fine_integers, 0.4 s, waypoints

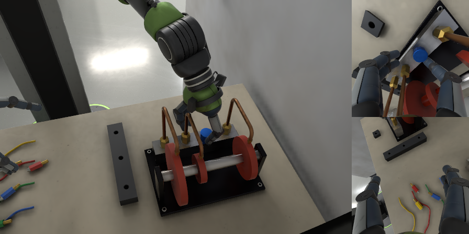R 522 -37 141, 26 63 -73, 87 -48 -11, 126, tips 0 -75 146, 12 74 147, -12 74 147. L 607 331 69, 0 -4 -100, 91 41 -2, 49, tips 0 36 146, 12 -30 147, -12 -30 146. Base. Camera 1001 99 658, -59 26 -76, 40 92 1
52250,-3701,14051,-22383,-12523,-7903,12610,0,-7484,14559,1151,7363,14674,-1151,7363,14674,60660,33146,6916,17017,26187,-540,4934,0,3646,14625,1152,-3002,14665,-1151,-2995,14631,0,0,0

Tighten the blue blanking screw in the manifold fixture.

52183,-3855,14097,-22365,-12513,-7922,12610,0,-7483,14560,1152,7360,14675,-1151,7360,14675,57285,32760,6971,16946,26044,-1205,3995,0,2646,14495,1151,-2946,14657,-1152,-3004,14625,7,-14,-6
